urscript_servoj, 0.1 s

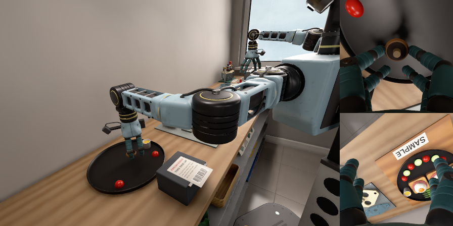R joints 117 31 -106 65 -69 99 122, 564 -215 219, 0 0 -100, 0 100 0, 112, tips 19 -66 131, 19 66 131, -19 66 131, -19 -66 131. L joints 89 117 -88 92 -89 92 -29, 236 648 67, 0 -1 -100, 100 -6 0, 32, tips 19 25 130, 19 -24 131, -19 -18 129, -19 18 129. Torso joints 650. Base. Camera -271 673 418, 87 -30 -39, -35 -93 -8
servoj([2.0420, 0.5428, -1.8469, 1.1353, -1.1990, 1.7201, 2.1363]) # right
rq_move(0) # right
set_thumb([0.019, -0.066, 0.131]) # right
set_index([0.019, 0.066, 0.131]) # right
set_middle([-0.019, 0.066, 0.131]) # right
set_ring([-0.019, -0.066, 0.131]) # right
servoj([1.5604, 2.0415, -1.5343, 1.6026, -1.5617, 1.6012, -0.5014]) # left
rq_move(181) # left
set_thumb([0.019, 0.025, 0.130]) # left
set_index([0.019, -0.024, 0.131]) # left
set_middle([-0.019, -0.018, 0.129]) # left
set_ring([-0.019, 0.018, 0.129]) # left
set_torso([0.650])
set_base([0.000, 0.000, 0.0000])

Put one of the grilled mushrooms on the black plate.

servoj([2.0417, 0.5423, -1.8470, 1.1343, -1.1991, 1.7204, 2.1357]) # right
servoj([1.5440, 2.0063, -1.5262, 1.4703, -1.5691, 1.5941, -0.3891]) # left
rq_move(214) # left
set_thumb([0.019, 0.022, 0.130]) # left
set_index([0.019, -0.019, 0.129]) # left
set_ring([-0.019, 0.018, 0.130]) # left
set_base([0.000, 0.000, 0.0001])
